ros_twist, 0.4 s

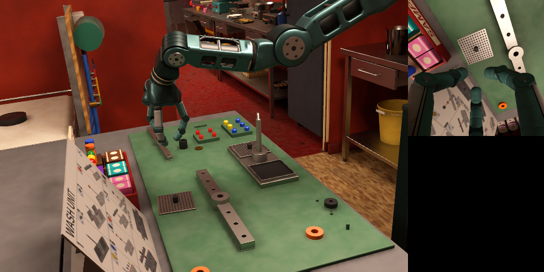R 646 -233 1089, 0 0 -100, -39 92 0, 30, tips 0 -23 152, 20 12 153, -20 12 152. Base. Camera 970 747 1487, -37 -85 -37, -90 43 -9

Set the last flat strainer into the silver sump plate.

twist: {linear: {x: 0.000, y: -0.001, z: -0.095}, angular: {x: 0.00, y: 0.00, z: 0.00}}
gripper: {position: 0.030}
thumb: {thumb_x: 0.000, thumb_y: 0.000, thumb_z: 0.000}
index: {index_x: 0.000, index_y: 0.000, index_z: 0.000}
middle: {middle_x: 0.000, middle_y: 0.000, middle_z: 0.000}
cmd_vel: {linear: {x: 0.000, y: 0.000}, angular: {z: 0.000}}
